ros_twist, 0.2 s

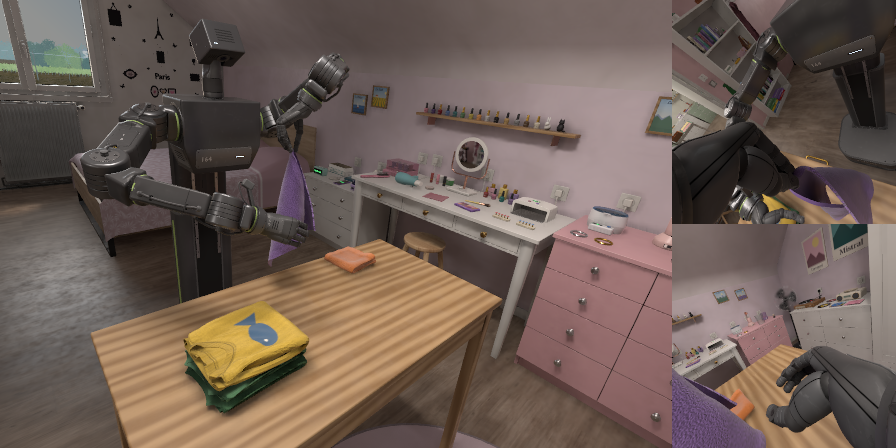R 574 -28 1029, -42 76 -50, 88 48 0, 24, tips 13 21 104, 17 57 105, 4 58 105, -11 58 102, -23 59 92. L 469 22 1212, 6 7 -100, 61 79 9, 1, tips 12 -28 106, 15 -42 105, 3 -41 106, -11 -38 102, -23 -40 92. Base. Camera 1243 -529 1387, -67 64 -37, 66 74 8

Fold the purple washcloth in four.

right_twist: {linear: {x: 0.014, y: 0.057, z: -0.007}, angular: {x: -0.06, y: -0.03, z: 0.33}}
right_gripper: {position: 0.024}
right_thumb: {thumb_x: 0.000, thumb_y: 0.000, thumb_z: 0.000}
right_index: {index_x: 0.000, index_y: 0.000, index_z: 0.000}
right_middle: {middle_x: 0.000, middle_y: 0.000, middle_z: 0.000}
right_ring: {ring_x: 0.000, ring_y: 0.000, ring_z: 0.000}
right_little: {little_x: 0.000, little_y: 0.000, little_z: 0.000}
left_twist: {linear: {x: 0.000, y: 0.000, z: 0.000}, angular: {x: 0.00, y: 0.00, z: 0.00}}
left_gripper: {position: 0.000}
left_thumb: {thumb_x: 0.000, thumb_y: 0.000, thumb_z: 0.000}
left_index: {index_x: 0.000, index_y: 0.000, index_z: 0.000}
left_middle: {middle_x: 0.000, middle_y: 0.000, middle_z: 0.000}
left_ring: {ring_x: 0.000, ring_y: 0.000, ring_z: 0.000}
left_little: {little_x: 0.000, little_y: 0.000, little_z: 0.000}
cmd_vel: {linear: {x: 0.000, y: 0.000}, angular: {z: 0.00}}
